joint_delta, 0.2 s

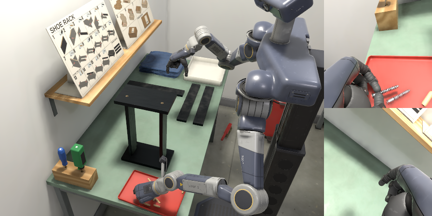R joints 53 55 -60 122 41 -104 39, 446 -207 343, -1 1 -100, 100 0 -1, 55, tips 15 -1 124, 15 94 125, 6 44 74, -10 41 66, -21 39 60. L joints 95 46 -123 86 17 -25 69, 447 311 25, 16 -34 -93, -90 -44 0, 0, tips 18 -37 106, 19 -53 108, 7 -45 63, -10 -43 56, -22 -41 51. Torso joints 710. Base. Camera 153 1005 1093, 23 -75 -62, -96 -30 0

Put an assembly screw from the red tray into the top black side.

R500500500500500500500501t500500500i500500500m500500500r500500500l500500500 L502509502517507489500501t501496498i501504497m500500500r500500500l500500500 B500500500
